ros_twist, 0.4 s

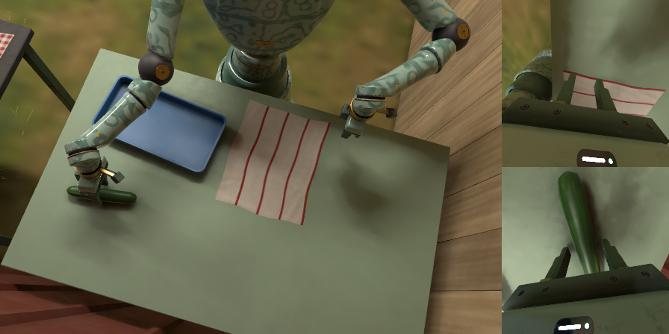R 574 -490 30, 28 -3 -96, 95 -11 28, 59. L 395 251 123, 0 -1 -100, 95 -32 0, 36. Base. Camera 866 -109 1250, -29 6 -95, 1 100 6

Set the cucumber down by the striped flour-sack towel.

right_twist: {linear: {x: 0.003, y: 0.000, z: -0.031}, angular: {x: 0.00, y: 0.01, z: 0.00}}
right_gripper: {position: 0.049}
left_twist: {linear: {x: 0.000, y: 0.000, z: 0.000}, angular: {x: 0.00, y: 0.00, z: 0.00}}
left_gripper: {position: 0.036}
cmd_vel: {linear: {x: 0.000, y: 0.000}, angular: {z: 0.000}}
